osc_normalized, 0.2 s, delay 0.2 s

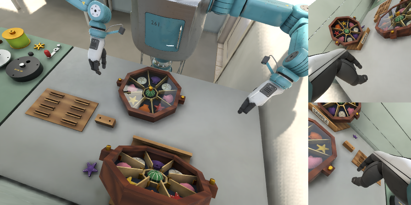R 455 -208 112, 0 0 -100, 100 -5 0, 13, tips 15 27 124, 15 67 125, 7 43 73. L 485 412 130, 0 0 -100, -82 58 0, 15, tips 15 -26 124, 15 -68 126, 6 -43 74. Base. Camera 885 115 629, -54 -8 -84, -26 96 7

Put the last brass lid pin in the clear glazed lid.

[0.023, -0.168, 0.035, 0.005, 0.001, 0.371, 0.72, 0.000, 0.000, 0.000, 0.000, 0.000, 0.000, -0.006, 0.006, 0.005, 0.000, 0.000, 0.000, 0.000, 0.000, 0.000, 0.69, 0.000, 0.000, 0.000, 0.000, 0.000, 0.000, 0.000, 0.000, 0.000, 0.000, 0.000, 0.000]
